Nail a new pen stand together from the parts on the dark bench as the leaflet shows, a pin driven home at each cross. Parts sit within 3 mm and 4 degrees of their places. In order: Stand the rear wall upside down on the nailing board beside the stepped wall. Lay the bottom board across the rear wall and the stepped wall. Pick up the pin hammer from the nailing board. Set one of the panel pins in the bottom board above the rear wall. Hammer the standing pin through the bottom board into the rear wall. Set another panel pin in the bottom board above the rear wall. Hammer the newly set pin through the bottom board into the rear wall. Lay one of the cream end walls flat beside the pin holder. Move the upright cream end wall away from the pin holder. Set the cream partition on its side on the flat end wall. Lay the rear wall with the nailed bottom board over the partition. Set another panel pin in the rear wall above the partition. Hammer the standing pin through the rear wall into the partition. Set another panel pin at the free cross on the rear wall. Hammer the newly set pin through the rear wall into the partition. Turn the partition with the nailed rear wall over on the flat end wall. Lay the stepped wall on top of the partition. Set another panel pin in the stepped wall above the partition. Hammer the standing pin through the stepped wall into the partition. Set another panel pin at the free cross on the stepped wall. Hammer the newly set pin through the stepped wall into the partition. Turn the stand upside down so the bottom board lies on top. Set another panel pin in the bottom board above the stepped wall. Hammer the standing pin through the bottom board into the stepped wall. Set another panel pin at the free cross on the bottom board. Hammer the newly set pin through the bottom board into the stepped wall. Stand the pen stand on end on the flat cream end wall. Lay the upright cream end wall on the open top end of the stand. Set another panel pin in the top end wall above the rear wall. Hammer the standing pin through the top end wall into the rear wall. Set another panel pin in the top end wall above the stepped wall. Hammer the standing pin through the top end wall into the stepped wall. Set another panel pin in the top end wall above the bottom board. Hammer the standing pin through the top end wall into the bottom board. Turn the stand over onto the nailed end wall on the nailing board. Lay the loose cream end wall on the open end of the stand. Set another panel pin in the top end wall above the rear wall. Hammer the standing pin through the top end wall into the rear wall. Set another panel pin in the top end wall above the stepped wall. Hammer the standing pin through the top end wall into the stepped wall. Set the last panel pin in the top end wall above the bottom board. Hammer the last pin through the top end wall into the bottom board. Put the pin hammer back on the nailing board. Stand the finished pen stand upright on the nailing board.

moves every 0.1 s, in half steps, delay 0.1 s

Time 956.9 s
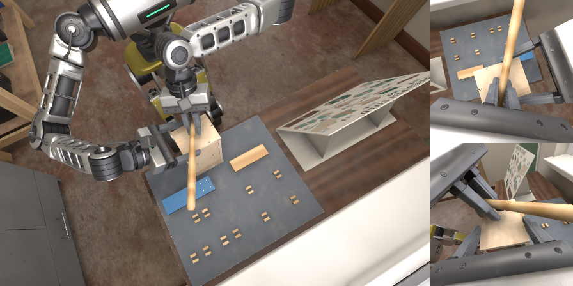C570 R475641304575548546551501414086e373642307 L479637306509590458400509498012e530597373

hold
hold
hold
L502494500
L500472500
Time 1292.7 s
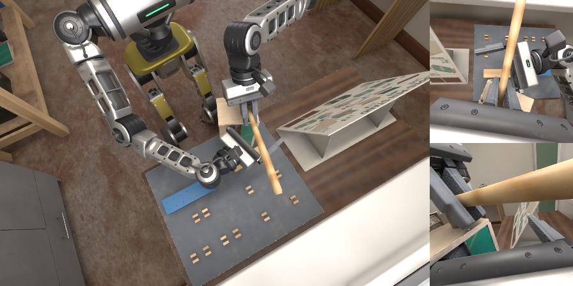C570 R528647316575501566566500425108e426653315 L515638313513589457404501472012e551605393

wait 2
R500504498
R495504497
R495504495
R498502492
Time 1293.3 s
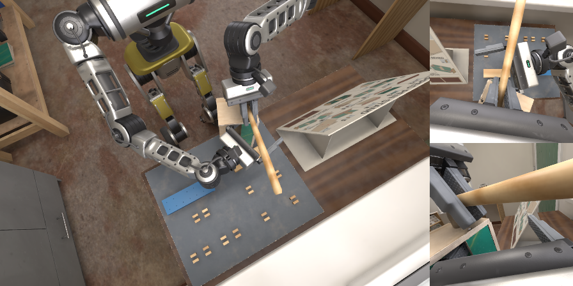C570 R528647316575501566566500425108e425653315 L515638313513589457404500472012e551605393

R505502495
R509502496
R510502498
R509504496
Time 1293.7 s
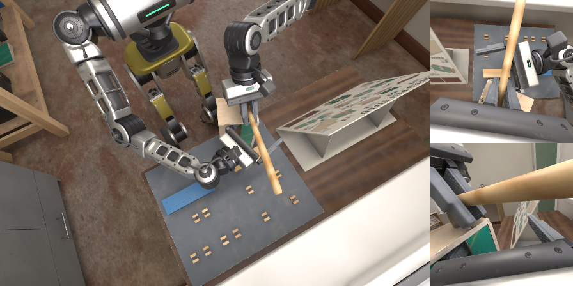C570 R528647315575501566566500425108e425653315 L515638313513589457404500472012e551605393

hold
R505504497
hold
hold
R499504496
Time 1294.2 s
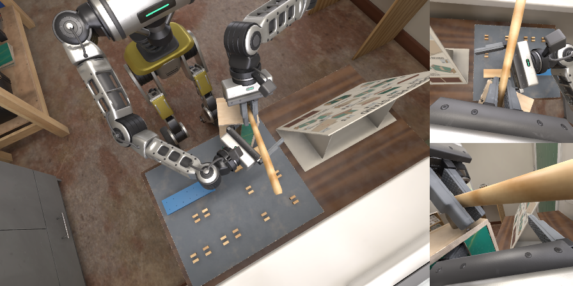C570 R528647315575501566566500425108e426652315 L515638313513589457404501472012e551605393

R495504497
R496502501
R498500502
R504502501
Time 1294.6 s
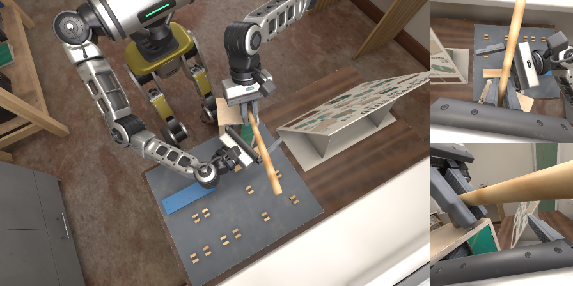C570 R527647316575501566566500425108e424653315 L515638313513589457404500472012e551605393

R508504498
R510502498
R510502498
hold
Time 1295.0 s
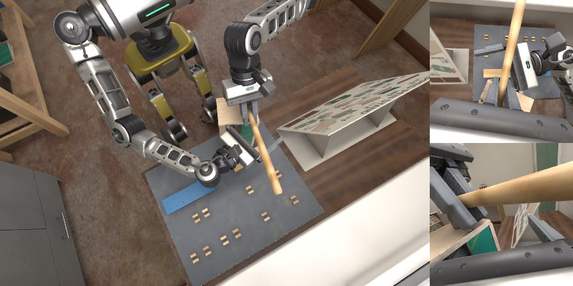C570 R528647317575501566566500425108e425653315 L515638313513589457404501472012e551605393

hold
R501504496
R495504495
R494510493
R499514494
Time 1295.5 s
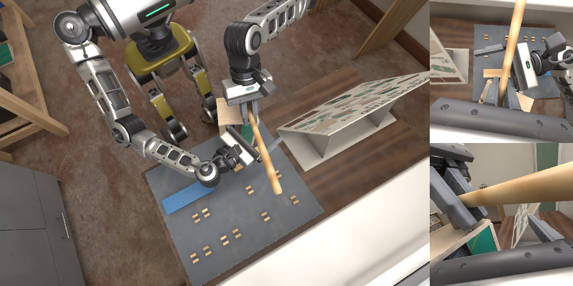C570 R528647316575501566566500425108e424653315 L515638313513589457404500472012e551605393

R503516495
R504514497
R504510497
R505506497
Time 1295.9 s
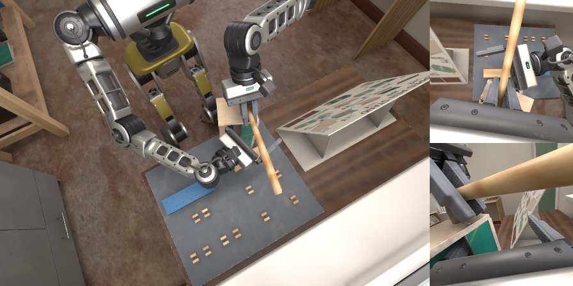C570 R527650316575501566566500425108e424654316 L515638313513589457404500472012e551605393

R509502496
R510502498
R508502498
R510502498
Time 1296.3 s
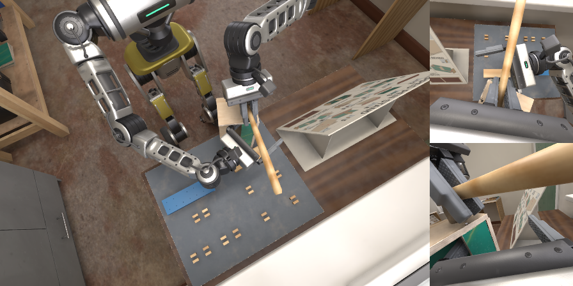C570 R528650316575501566566500425108e425654316 L515638313513589457404501472012e551605393

R510500498
R508498498
R508498498
hold
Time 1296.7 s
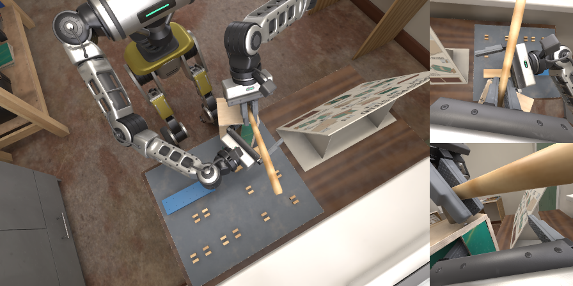C570 R529650316575501567567499425108e426653316 L516638313513589457404501472012e551605393

hold
R508498498
R508496498
hold
hold
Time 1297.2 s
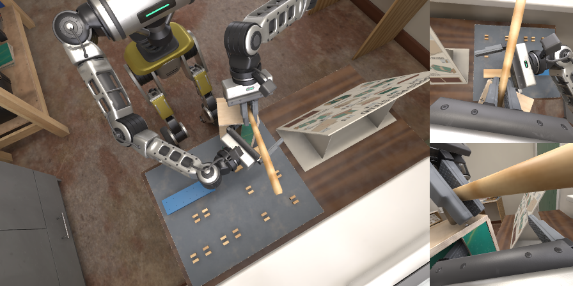C570 R528649316574502567567499426108e426653316 L516638313513589457404501472012e551605393

hold
R508496498
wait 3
R508496498
R508494498
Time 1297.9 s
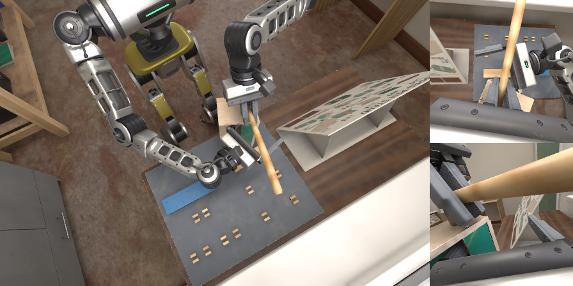C570 R529649316574502567567499426108e426653316 L516638313513589457404501472012e551605393

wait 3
R507496496
hold
R507494496
hold
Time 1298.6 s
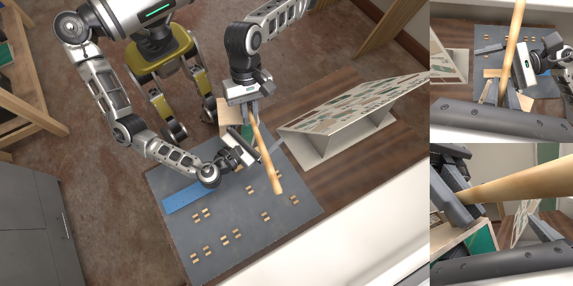C570 R529648316574502567567499426108e426653315 L516638313513589457404501472012e551605393

hold
R508494498
R508492498
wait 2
R508490498
R508488498
R508486498
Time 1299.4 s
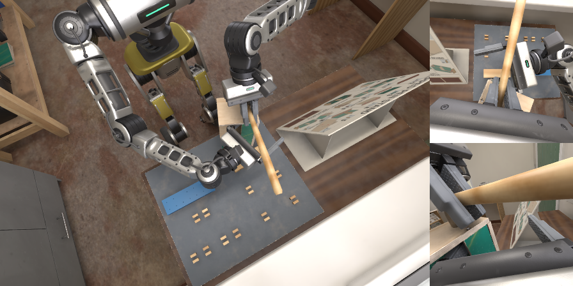C570 R529648316574503567567498426108e426652315 L516638313513589457404501472012e551605393

R508484498
hold
hold
R508482498
hold
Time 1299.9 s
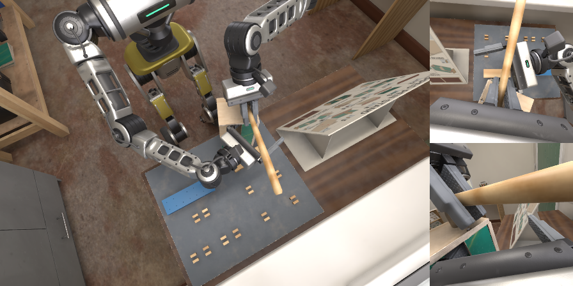C570 R529648316574503567567498426108e426652315 L516638313513589457404501472012e551605393

R508480498
R508478498
hold
R508478498
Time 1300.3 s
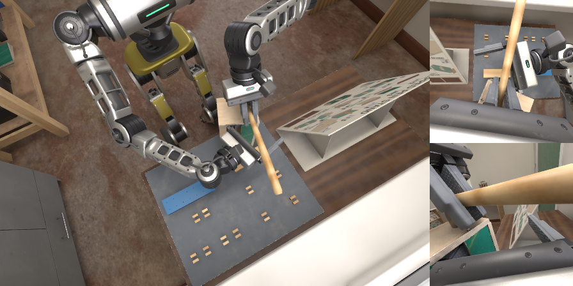C570 R529648316574504567567497426108e425652315 L516638313513589457404500472012e551605393

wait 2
R508476498
R508474498
R508472500
R508472500
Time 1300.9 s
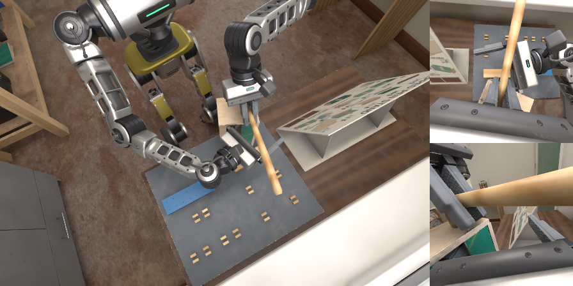C570 R529648316574505567567497426108e425652315 L516638313513589457404500472012e551605393

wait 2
R508470498
R508468500
R508466500
R508466500
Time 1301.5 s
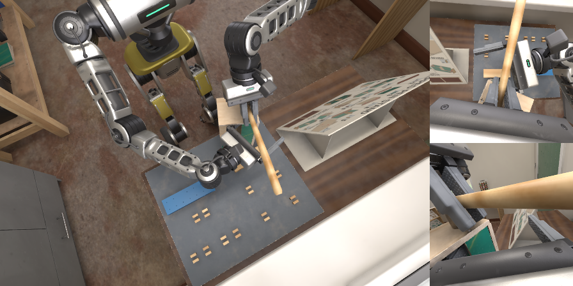C570 R528647316575505567567496426108e425652315 L516638313513590457404500472012e551605393

hold
hold
R508466500
R508464500
R508462500
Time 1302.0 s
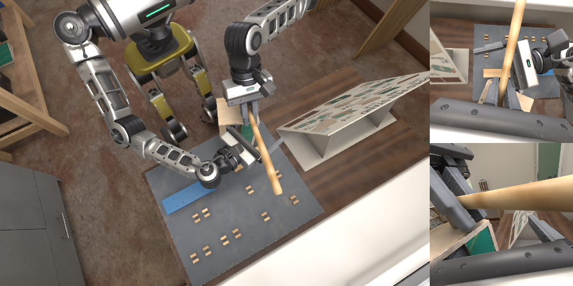C570 R528647316574506567567496426108e425651314 L516638313513590457404500472012e551605393

R509460502
hold
R509460502
hold
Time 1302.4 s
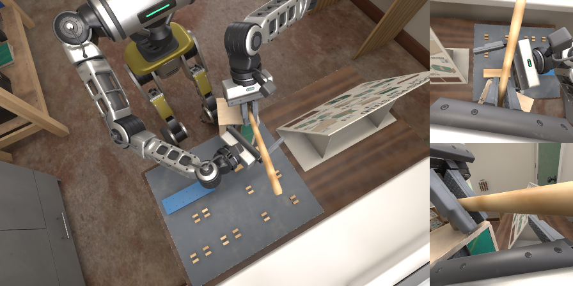C570 R529645316575504566567495426108e425651314 L516638314513590458404500472012e551605393

hold
hold
hold
R506488501
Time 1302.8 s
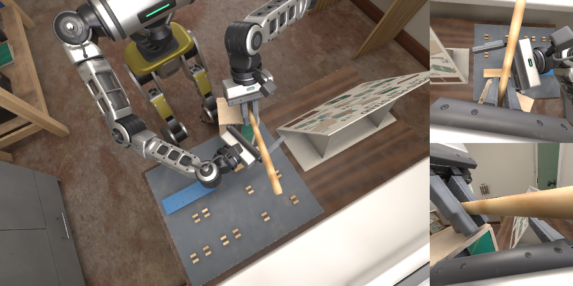C570 R529645316575501566566496425108e426652315 L516638314513590458404500472012e551605393

R504496501
R504502499
R502508500
R502514500506502509500
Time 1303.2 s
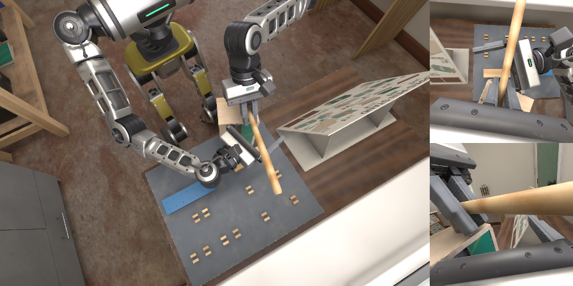C570 R528645316575500566566498425108e425652315 L515638313513589457404500472012e551605393

R500518500508502511500
R498520498508502511500
R498518498508500509500
hold
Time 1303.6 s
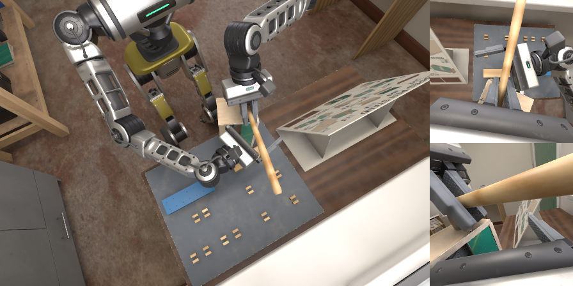C570 R527648316575501566566505425108e424653315 L515638313513589457404500472012e551605393

hold
R503502495
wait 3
R504502497
hold
R503502495
R505502495
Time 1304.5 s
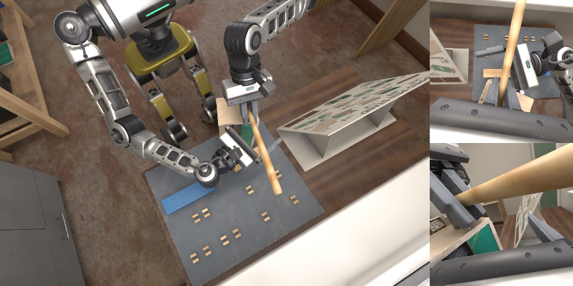C570 R527648316575501566566507425108e424653315 L515638313513589457404500472012e551605393

R507502496
R510502498
R510502498
hold
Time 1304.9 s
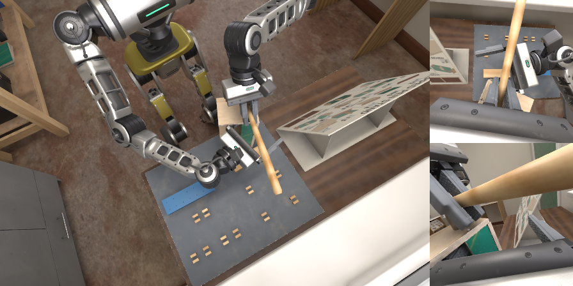C570 R528648316575501566566507425108e425653315 L515638313513589457404500472012e551605393

R508502498500502502500
hold
hold
R502502500
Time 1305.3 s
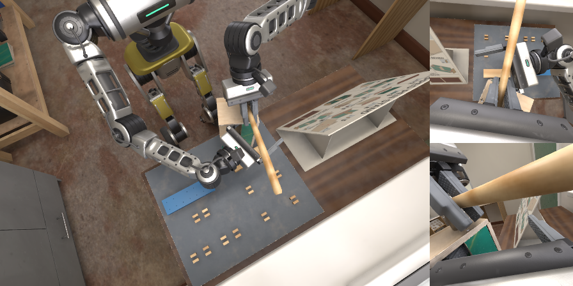C570 R528648316575501567566507426108e425652315 L516638313513589457404500472012e551605393

R498502498
R496504501
hold
R504504499
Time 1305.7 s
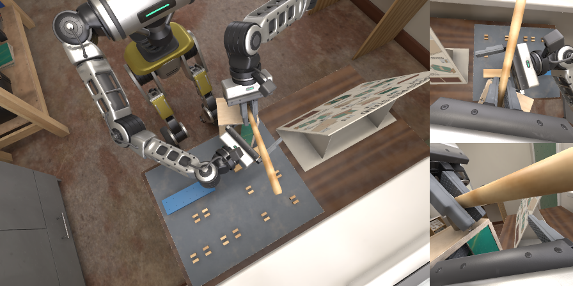C570 R528648316575501566566507425108e424653315 L515638313513589457404500472012e551605393

R508502498
R510502498
R509502496
hold
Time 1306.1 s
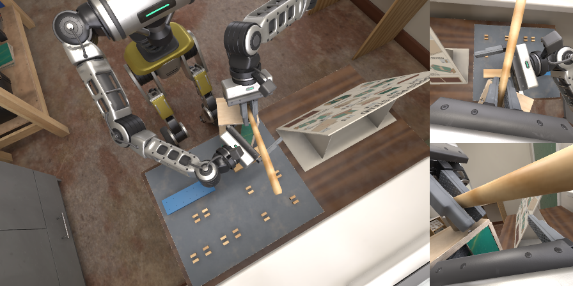C570 R528648317575501566566507425108e425653315 L515638313513589457404500472012e551605393

hold
R501504496
R495506495
R495512495
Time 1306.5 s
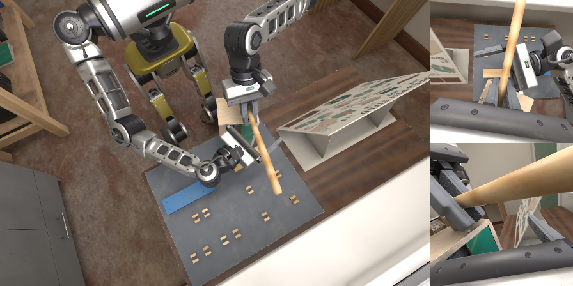C570 R528648317575501566566507425108e425653315 L515638313513589457404500472012e551605393

R499514494
R503516495
R504514497
R505510497
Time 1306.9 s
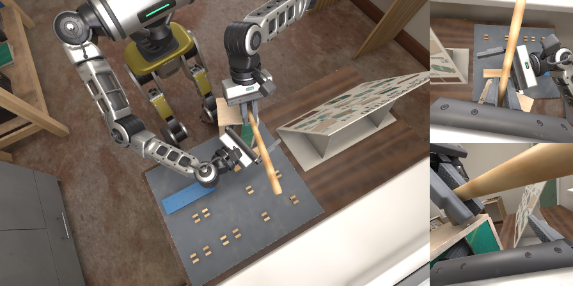C570 R527650316575501566566507425108e424654316 L515638313513589457404500472012e551605393

R507506496
R508504498
R508502498
R510502498
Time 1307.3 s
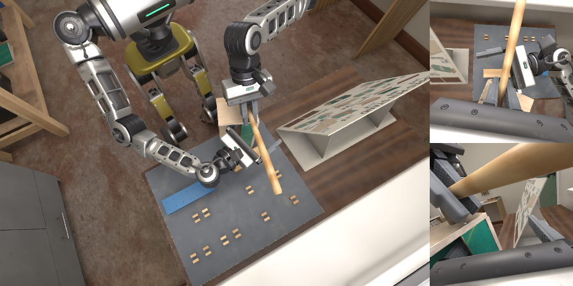C570 R528651316575501566566507425108e425654316 L515638313513589457404500472012e551605393

R512502498
R510500498
R510498498
hold
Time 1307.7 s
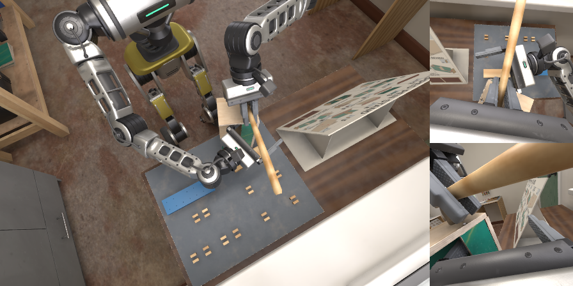C570 R528651317574501567567507426108e426653316 L516638313513589457404500472012e551605393

hold
R507496496
hold
R509496496
hold
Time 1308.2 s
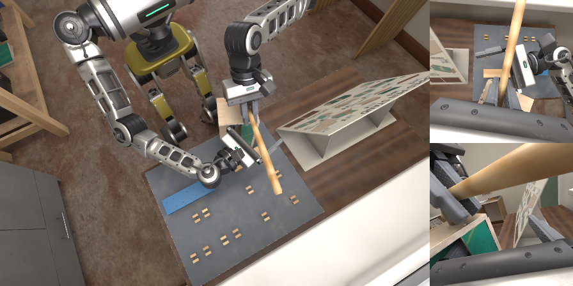C570 R528650316574502567567507426108e426653316 L516638313513589457404500472012e551605393

hold
R508496498
R508494498
hold
hold
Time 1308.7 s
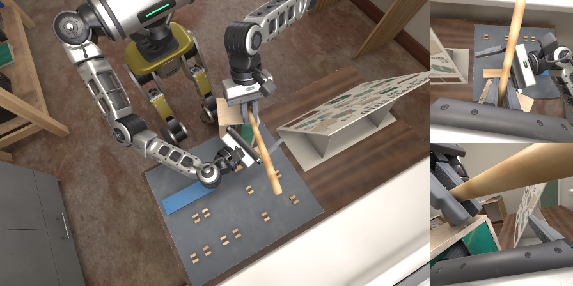C570 R528650316574502567567507426108e426653316 L516638313513589457404500472012e551605393

hold
R510496498
hold
R510496498
hold
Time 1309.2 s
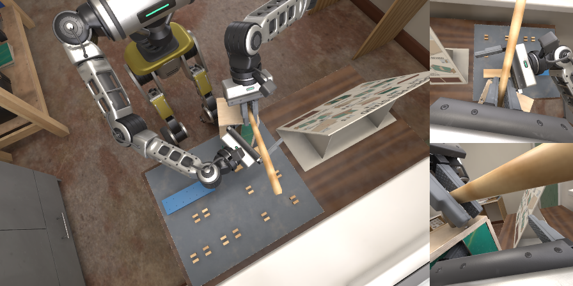C570 R528649316574502567567506426108e426653316 L516638313513589457404500472012e551605393

hold
R507496496
R507494496
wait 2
R510494498
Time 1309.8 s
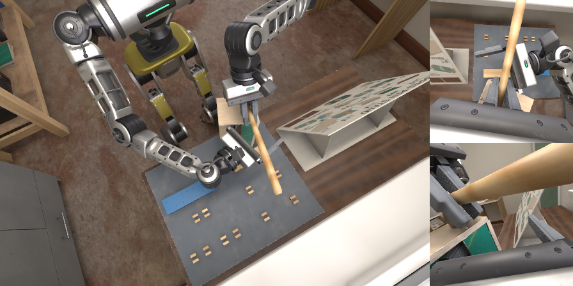C570 R528649316574502567567506426108e426653315 L516638313513589457404500472012e551605393

R510492498
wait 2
R508490498
R508486500
hold
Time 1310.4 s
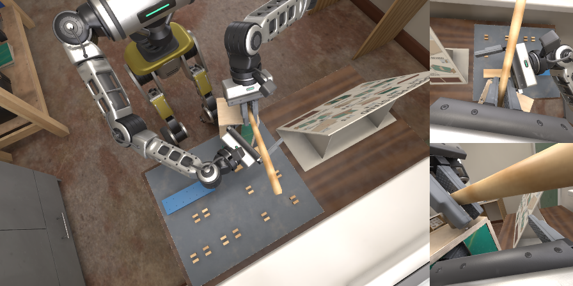C570 R528649316574503567567506426108e426652315 L516638313513589457404500472012e551605393

hold
R508484500
R508482500
hold
hold
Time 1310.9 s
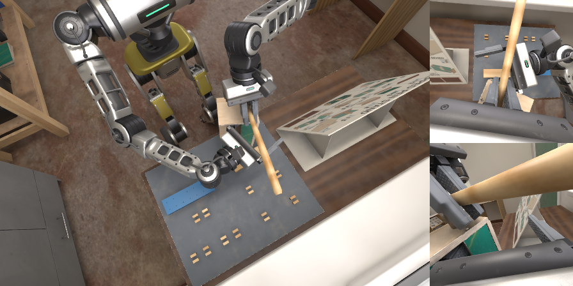C570 R528649316574504567566505425108e425652315 L516638313513589457404500472012e551605393

R508478500
R508476500
hold
hold
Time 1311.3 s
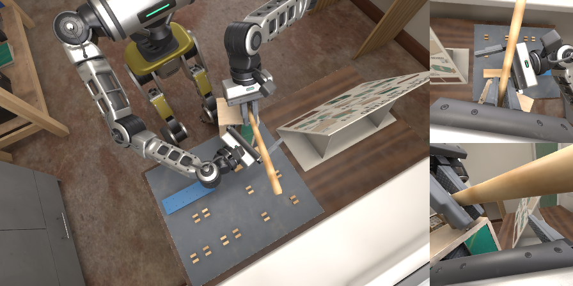C570 R528649316574504567566505425108e425652315 L516638313513589457404500472012e551605393

R509474502
R509472502
hold
hold
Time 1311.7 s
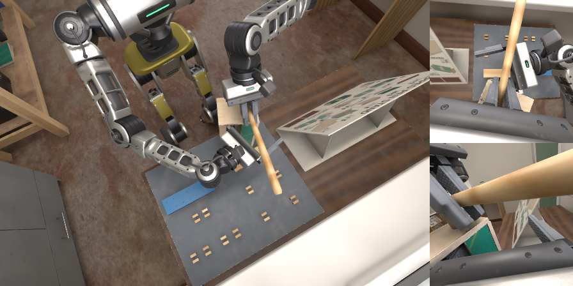C570 R528649316575505566566504425108e425652315 L516638313513590457404500472012e551605393

R509468502
R509466502
hold
hold
hold
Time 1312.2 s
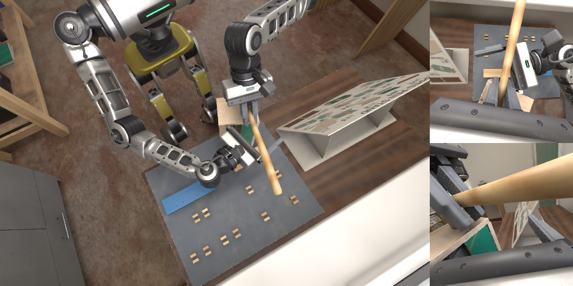C570 R528648316575506566566503425108e425652314 L515638313513590457404500472012e551605393

hold
R511466502
hold
hold
hold
hold
hold
hold
hold
hold
hold
hold
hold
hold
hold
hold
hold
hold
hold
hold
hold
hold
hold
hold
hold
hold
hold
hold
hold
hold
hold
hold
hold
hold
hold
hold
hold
R509466502
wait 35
R511466502
hold
hold
hold
R509464502
hold
hold
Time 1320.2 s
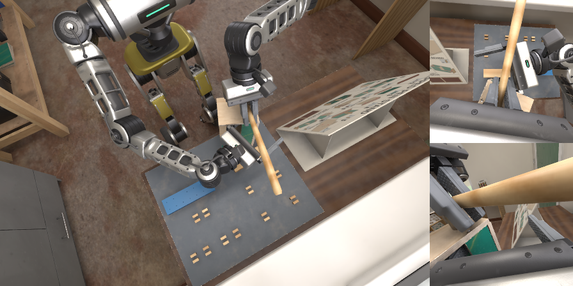C570 R528648316574506566566503425108e425652314 L515638313513590457404500472012e551605393

hold
hold
hold
hold
hold
hold
hold
hold
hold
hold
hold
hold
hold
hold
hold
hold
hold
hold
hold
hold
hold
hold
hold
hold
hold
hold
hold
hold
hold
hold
R511466502
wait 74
R511466502
hold
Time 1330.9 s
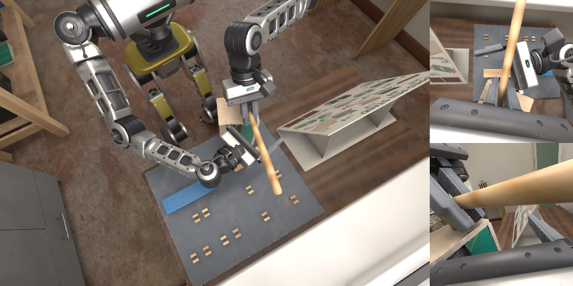C570 R528648316574506567567503425108e425652314 L516638313513590457404501472012e551605393

hold
hold
hold
hold
hold
hold
hold
hold
hold
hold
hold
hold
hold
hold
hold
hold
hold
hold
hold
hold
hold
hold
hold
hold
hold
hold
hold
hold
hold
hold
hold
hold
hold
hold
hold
R511466502
hold
hold
R511464502
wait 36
R511464502516504497500
hold
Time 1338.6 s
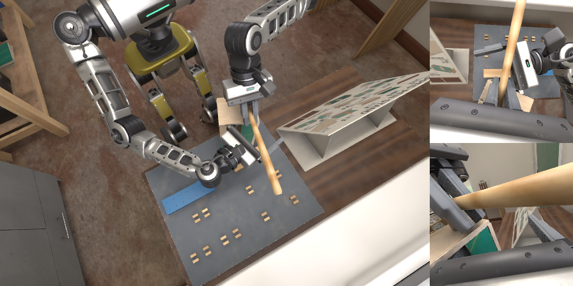C570 R529648316574506567567503425108e425651314 L516638313513590457404501472012e551605393

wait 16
R509464502
hold
hold
hold
hold
hold
hold
hold
hold
R511464502
hold
hold
hold
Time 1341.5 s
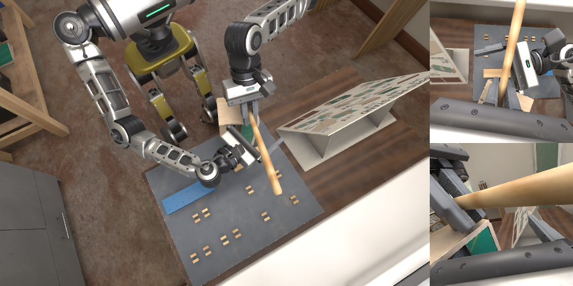C570 R528648316575505566566503425108e425652314 L516638313513590457404501472012e551605393

hold
hold
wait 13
R508476500
hold
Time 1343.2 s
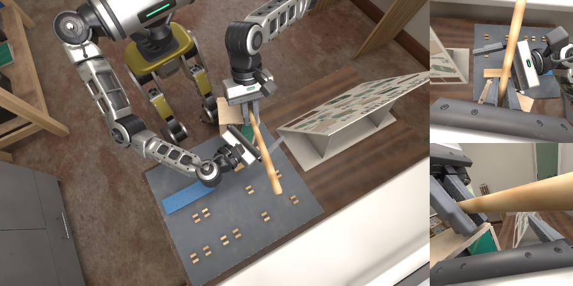C570 R529646317575502567567503425108e425652315 L516638314512590458404500472012e551605393

hold
hold
hold
hold
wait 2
